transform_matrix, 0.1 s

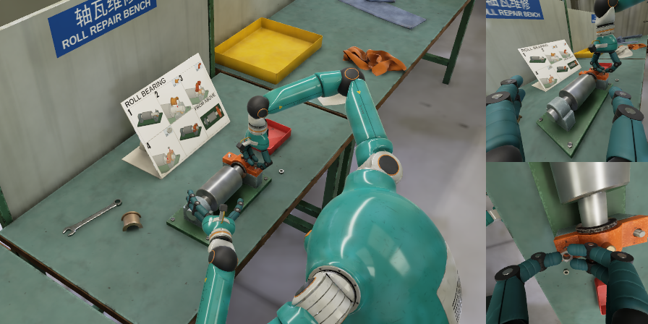R 445 -316 102, 0 -1 -100, 92 -40 1, 8, tips 0 -15 129, 12 9 131, -12 11 131. L 458 -25 195, 50 -87 -7, -85 -47 -23, 126, tips 0 75 145, 12 -74 147, -12 -74 147. Base. Camera -19 957 1258, 28 -71 -65, -92 -39 2
right matrix: 0.398 0.918 0.004 0.445 0.918 -0.398 -0.005 -0.316 -0.003 0.006 -1.000 0.102; gripper: 0.008; thumb: 0.000 -0.015 0.129; index: 0.012 0.009 0.131; middle: -0.012 0.011 0.131
left matrix: -0.169 -0.851 0.496 0.458 -0.175 -0.470 -0.865 -0.025 0.970 -0.233 -0.069 0.195; gripper: 0.126; thumb: 0.000 0.075 0.145; index: 0.012 -0.074 0.147; middle: -0.012 -0.074 0.147
base: 0.000 0.000 0.000

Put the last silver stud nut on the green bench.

right matrix: 0.401 0.916 0.004 0.445 0.916 -0.401 -0.005 -0.316 -0.003 0.006 -1.000 0.110; gripper: 0.000; thumb: 0.000 -0.013 0.128; index: 0.012 0.007 0.130; middle: -0.012 0.008 0.129
left matrix: -0.169 -0.851 0.496 0.458 -0.175 -0.470 -0.865 -0.025 0.970 -0.233 -0.070 0.195
